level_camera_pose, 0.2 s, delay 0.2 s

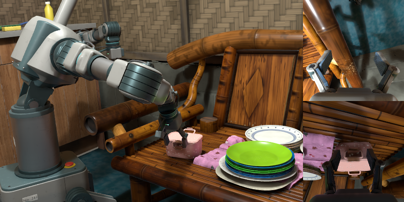R 57 495 1260, 16 93 33, -90 0 44, 63. L -189 296 1643, 0 100 0, -48 0 88, 96. Base. Camera 577, -2 25 97, 100 7 0
R514624565516593533410500544063 L453574661500600500452500588096 B500500500

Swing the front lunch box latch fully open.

R516627569507599515410500544063
